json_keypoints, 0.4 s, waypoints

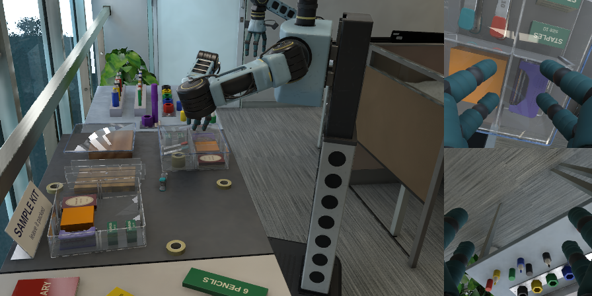R 271 -389 1061, 0 0 -100, 17 98 0, 90, tips 19 -53 131, 19 53 131, -19 53 131, -19 -53 131. L 381 94 891, 12 11 -99, 61 -79 -2, 38, tips 19 27 131, 19 -27 131, -19 -27 131, -19 27 131. Base. Camera -32 1424 1451, 21 -88 -42, -97 -25 4
{"right": {"points": [271.7, -388.8, 1181.2, 261.6, -443.2, 1061.3, 280.7, -334.7, 1061.1], "thumb": [18.6, -53.1, 131.1], "index": [18.6, 53.4, 131.0], "middle": [-18.6, 53.4, 131.2], "ring": [-18.6, -53.3, 131.3]}, "left": {"points": [367.1, 80.2, 1009.3, 398.7, 70.8, 890.4, 363.3, 116.6, 891.5], "thumb": [18.6, 27.2, 131.0], "index": [18.6, -26.9, 131.1], "middle": [-18.6, -26.9, 131.2], "ring": [-18.6, 26.8, 131.3]}, "base": [0.0, 0.0, 0.000]}

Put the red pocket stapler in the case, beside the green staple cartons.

{"right": {"points": [271.4, -389.7, 1180.8, 261.3, -443.8, 1060.8, 280.5, -335.3, 1060.8], "thumb": [18.6, -53.3, 131.0], "middle": [-18.6, 53.3, 131.2], "ring": [-18.6, -54.0, 131.2]}, "left": {"points": [364.1, -58.0, 998.4, 394.7, -68.0, 879.3, 373.9, -14.3, 883.4], "thumb": [18.6, 27.1, 130.9], "index": [18.6, -26.6, 130.9], "middle": [-18.6, -26.8, 131.0], "ring": [-18.6, 26.6, 131.2]}, "base": [0.1, 0.1, 0.001]}
